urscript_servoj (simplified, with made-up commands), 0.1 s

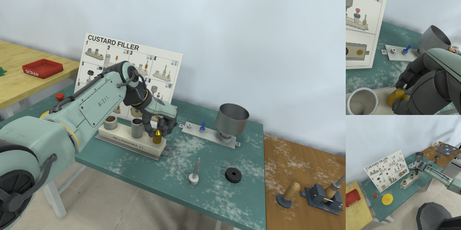R joints -8 -3 94 -30 -67 55, 542 -17 92, 1 0 -100, 76 -66 1, 21, tips 21 35 148, 31 76 150, 7 76 149, -14 52 67. Torso joints 826. Camera 56 -210 545, 78 23 -58, 36 -93 11
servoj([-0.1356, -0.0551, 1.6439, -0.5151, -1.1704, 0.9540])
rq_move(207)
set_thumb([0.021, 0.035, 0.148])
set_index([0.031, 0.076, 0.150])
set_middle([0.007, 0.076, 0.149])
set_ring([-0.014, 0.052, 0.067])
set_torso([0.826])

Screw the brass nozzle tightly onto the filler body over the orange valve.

servoj([-0.1882, 0.0091, 1.5773, -0.6043, -1.3515, 1.2420])
rq_move(241)
set_thumb([0.021, 0.065, 0.137])
set_index([0.029, 0.061, 0.145])
set_middle([0.007, 0.060, 0.142])
